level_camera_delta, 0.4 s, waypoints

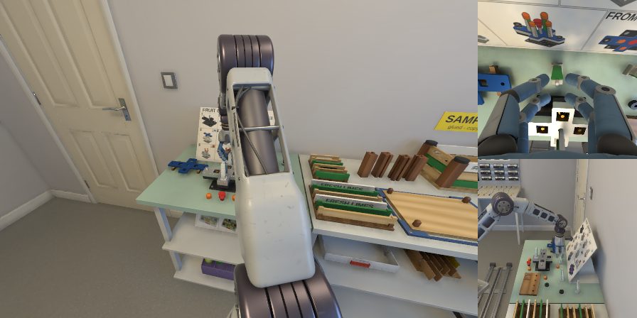R -48 430 739, 0 100 -1, 99 0 -12, 24, tips 18 -20 147, 18 20 146, -18 20 146, -18 -20 147. Base. Head -52 31. Camera 511, 0 51 86, 100 0 0

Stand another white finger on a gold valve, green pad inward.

R500500500500500500485t500508500i500494501m500492501r500510500 B500500500
